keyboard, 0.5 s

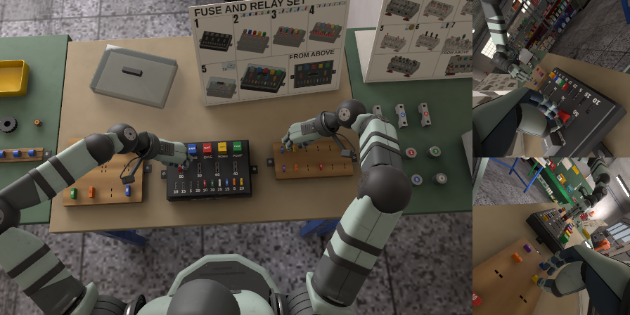R 160 980 350, -7 100 -1, -100 -7 -6, 14, tips 13 26 105, 20 53 105, 5 52 105, -8 34 55. L -158 955 288, 5 100 1, -100 5 -2, 4, tips 13 -30 104, 20 -48 105, 5 -47 105, -8 -36 47. Base. Camera 1897, -1 95 31, 100 1 0

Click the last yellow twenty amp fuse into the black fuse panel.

R> f5 w1 L> f6 x4 index -1 2 -1 middle 0 1 -1 ring 0 -1 0
